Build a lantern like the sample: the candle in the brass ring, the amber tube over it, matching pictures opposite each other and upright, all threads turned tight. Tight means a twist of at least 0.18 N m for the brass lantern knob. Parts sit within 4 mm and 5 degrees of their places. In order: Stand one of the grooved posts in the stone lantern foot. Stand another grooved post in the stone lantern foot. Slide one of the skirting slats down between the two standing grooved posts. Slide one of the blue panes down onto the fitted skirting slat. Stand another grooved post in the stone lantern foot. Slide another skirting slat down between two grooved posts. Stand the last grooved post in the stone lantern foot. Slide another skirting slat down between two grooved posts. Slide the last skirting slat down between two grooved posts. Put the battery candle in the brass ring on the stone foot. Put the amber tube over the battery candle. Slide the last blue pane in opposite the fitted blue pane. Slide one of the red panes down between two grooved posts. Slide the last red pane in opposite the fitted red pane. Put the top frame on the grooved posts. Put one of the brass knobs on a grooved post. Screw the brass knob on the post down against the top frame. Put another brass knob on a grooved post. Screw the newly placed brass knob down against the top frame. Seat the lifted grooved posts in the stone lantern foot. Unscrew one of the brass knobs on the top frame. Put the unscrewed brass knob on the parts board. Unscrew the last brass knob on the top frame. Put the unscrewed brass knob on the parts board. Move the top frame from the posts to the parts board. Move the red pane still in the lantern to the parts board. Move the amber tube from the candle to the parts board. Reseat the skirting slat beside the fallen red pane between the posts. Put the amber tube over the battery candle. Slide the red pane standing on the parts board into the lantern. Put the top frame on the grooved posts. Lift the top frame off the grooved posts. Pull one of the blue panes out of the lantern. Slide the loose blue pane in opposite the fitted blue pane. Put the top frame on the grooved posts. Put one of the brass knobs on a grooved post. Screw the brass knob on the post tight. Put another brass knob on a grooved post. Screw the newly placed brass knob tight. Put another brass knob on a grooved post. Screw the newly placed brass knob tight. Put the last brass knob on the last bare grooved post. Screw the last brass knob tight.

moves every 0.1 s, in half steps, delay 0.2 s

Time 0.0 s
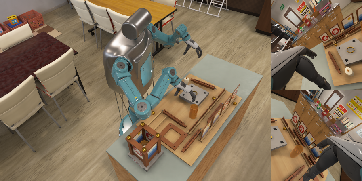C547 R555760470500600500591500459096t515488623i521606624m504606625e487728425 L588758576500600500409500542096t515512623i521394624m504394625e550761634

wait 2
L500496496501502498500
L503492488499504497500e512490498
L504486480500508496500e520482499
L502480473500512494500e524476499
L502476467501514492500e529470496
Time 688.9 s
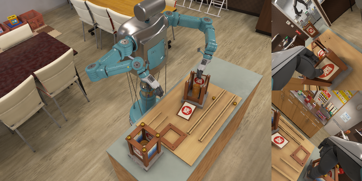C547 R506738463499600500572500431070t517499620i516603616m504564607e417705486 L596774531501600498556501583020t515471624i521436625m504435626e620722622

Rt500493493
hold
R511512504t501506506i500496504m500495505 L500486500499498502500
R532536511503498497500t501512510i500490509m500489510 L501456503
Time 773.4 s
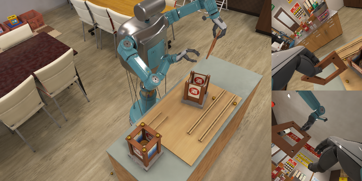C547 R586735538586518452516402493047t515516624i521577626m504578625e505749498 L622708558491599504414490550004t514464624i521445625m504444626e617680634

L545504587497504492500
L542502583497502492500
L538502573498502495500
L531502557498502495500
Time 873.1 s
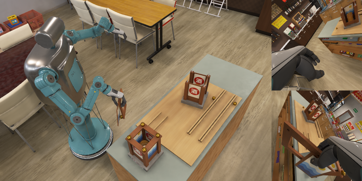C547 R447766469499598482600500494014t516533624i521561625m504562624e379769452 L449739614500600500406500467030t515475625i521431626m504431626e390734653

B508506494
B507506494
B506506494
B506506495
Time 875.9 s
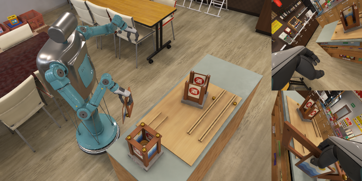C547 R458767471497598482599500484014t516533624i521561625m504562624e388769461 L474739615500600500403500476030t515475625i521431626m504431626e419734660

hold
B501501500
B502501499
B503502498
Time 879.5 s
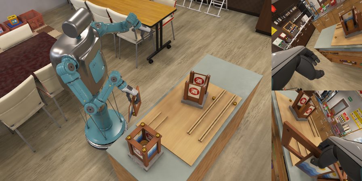C547 R470766473495598482596500474014t515533624i521561625m504562624e400769470 L502739615500600500401500487030t515475625i521431626m504431626e452734665

B506505495
B505504496
B503503497
B502502498
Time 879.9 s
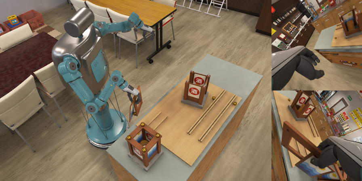C547 R472766473495598483596500472014t515533624i521561625m504562624e402768472 L506739614500600500401500488030t515475625i521431626m504431626e457734665

hold
hold
B501501499
B502502498
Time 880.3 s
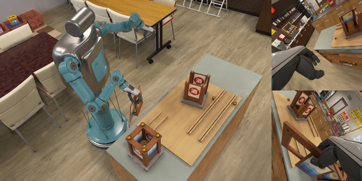C547 R473766473495598483596500472014t515533624i521561625m504562624e403768472 L507739614500600500401500489030t515475625i521431626m504431626e459734665

B503503497
Rt503523491 B505504496
B506505495
B506506495
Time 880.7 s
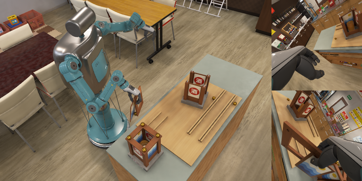C547 R473766473495598483596500471014t515533624i521561625m504562624e403769472 L509739614500600500401500490030t515475625i521431626m504431626e461734665

B506506495
B507507494
B507507494
B508507494
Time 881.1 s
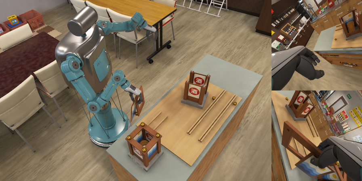C547 R475766473495598483595500469014t516533624i521561625m504562624e405769474 L513739613500600500400500491030t515475625i521431626m504431626e465734665

B508507494
B507506493
B506506494
Rt502523491 B506506495
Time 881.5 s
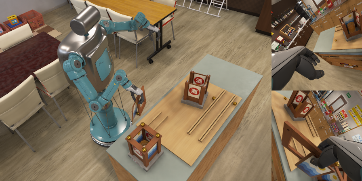C547 R478767473494598483595500468014t516533624i521561625m504562624e407769475 L518739613500600500400500493030t515475625i521431626m504431626e472734666

B505505496
B504504496
B504503497
B503502498
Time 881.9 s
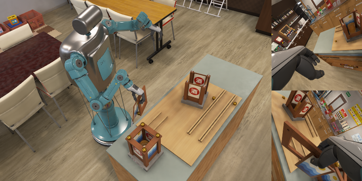C547 R479767474494598483594500466014t516533624i521561625m504562624e409769476 L522739612500600500400500495030t515475625i521431626m504431626e476734666

hold
hold
B501501499
B502502498
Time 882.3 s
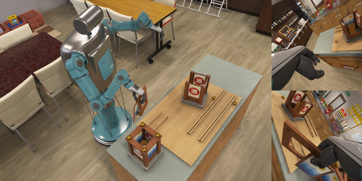C547 R480767473494598483594500466014t516533624i521561625m504562624e410769477 L524739612500600500400500495030t515475625i521431626m504431626e478734666

B503503497
B504504496
B506505495
B506506495
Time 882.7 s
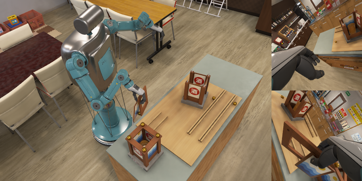C547 R480767473494598483594500465014t516533624i521561625m504562624e410769477 L525739611500600500400500496030t515475625i521431626m504431626e480734666

B507506495
B507507494
B507507494
Ri499483493 B507507494
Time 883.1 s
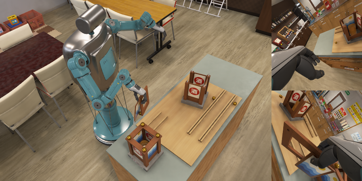C547 R482766473494598483593500464014t516533624i521561625m504562624e412769478 L529739611500600500400500497030t515475625i521431626m504431626e485734666

B507507494
B507506493
B507506494
B506506495
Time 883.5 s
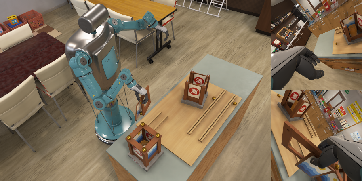C547 R485767473493598483592500462014t516533624i521561625m504562624e415769479 L534739610500600500400500499030t515475625i521431626m504431626e491734666

B506505496
B505504496
B503503497
B502502498
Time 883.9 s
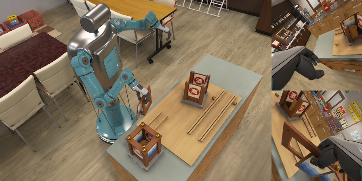C547 R487766473493598483592500460014t516533624i521561625m504562624e417769480 L538739609500600500400500501030t515475625i521431626m504431626e496734665

hold
B501501499
hold
B502502498
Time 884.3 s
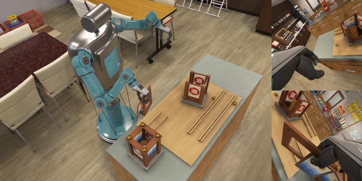C547 R487766473493598483592500460014t516533624i521561625m504562624e417768481 L539739609500600500400500501030t515475625i521431626m504431626e498734665

B503503497
B505504496
B505505496
B506506495
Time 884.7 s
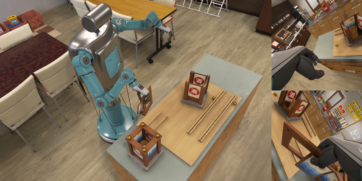C547 R487766473493598483591500459014t516533624i521561625m504562624e418768481 L541739608500600500400500502030t515475625i521431626m504431626e499734665

B507506494
B507506494
B507507494
B507507494
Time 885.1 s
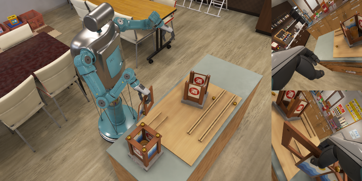C547 R489766473493598484591500458014t516533624i521561625m504562624e420769482 L545739607500600500400500504030t515475625i521431626m504431626e504734665

B507507494
B507506494
B507506494
B507506494
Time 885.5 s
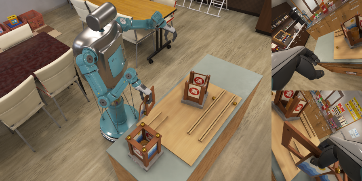C547 R492766473492598484590500456014t516533624i521561625m504562624e422769483 L549739606500600500400500506030t515475625i521431626m504431626e510734664

B506505495
B504504496
B503503497
B502502498
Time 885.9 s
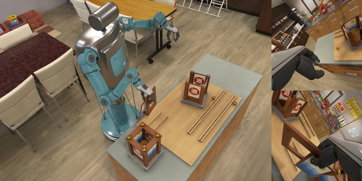C547 R494767472492598484589500455014t516533624i521561625m504562624e424769484 L554739605500600500400500507030t515475625i521431626m504431626e515734664

B501501499
B501501500
hold
B501501499
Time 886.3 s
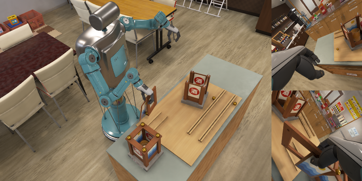C547 R494767472492598484589500454014t516533624i521561625m504562624e425769484 L555739604500600500400500508030t515475625i521431626m504431626e517734663

B502502498
B503503497
B504504497
B505504496
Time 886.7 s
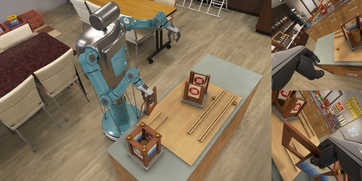C547 R494766472492598484589500454014t516533624i521561625m504562624e425769485 L555739604500600500400500508030t515475625i521431626m504431626e518734663

B505505496
B506505495
B506506494
Rm501493497 B507507494
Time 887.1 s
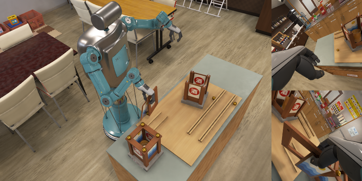C547 R496767472492598484588500453014t516533624i521561625m504562624e427769485 L559739603500600500400500509030t515475625i521431626m504431626e521734663

B508507494
B508507493
B509508492
B509509492
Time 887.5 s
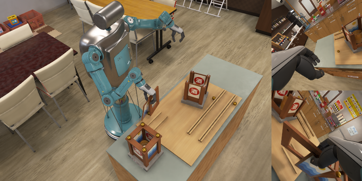C547 R498766472491598484587500451014t516533624i521561625m505562624e429769486 L563739601500600500401500511030t515475625i521431626m504431626e527734662

B510509492
B510510491
B511510491
B511510491
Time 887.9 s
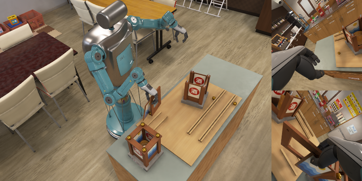C547 R501766471491598484586500449014t516533624i521561625m505562624e432769487 L569739599500600500401500514030t515475625i521431626m504431626e534734661

B512510490
B512511489
B512511490
Rt503523491 B512512490
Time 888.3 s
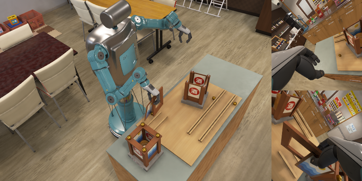C547 R504766470490598485584500446014t516533624i521561625m505562624e436769489 L576739596500600500401500517030t515475625i521431626m504431626e543734659

B512512489
B513512489
B513511489
B513511489
